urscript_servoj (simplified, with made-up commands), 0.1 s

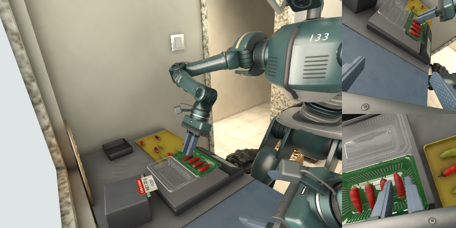R joints 76 51 -97 126 -136 78 86, 439 -180 78, 47 -3 -88, -7 -100 0, 20. L joints 43 44 -41 86 112 -76 131, 485 147 131, -5 -85 -52, -94 -14 32, 110. Torso joints 329. Base. Camera 780 341 438, -47 -82 -32, -84 52 -12
right: servoj([1.3342, 0.8855, -1.6849, 2.1972, -2.3653, 1.3649, 1.5017])
right: rq_move(209)
left: servoj([0.7506, 0.7747, -0.7125, 1.5070, 1.9547, -1.3317, 2.2875])
left: rq_move(0)
set_torso([0.329])
set_base([0.000, 0.000, 0.0000])

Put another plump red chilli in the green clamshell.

right: servoj([1.3767, 0.8643, -1.6539, 2.2206, -2.2971, 1.5044, 1.6870])
left: servoj([0.7517, 0.7746, -0.7127, 1.5079, 1.9544, -1.3319, 2.2893])
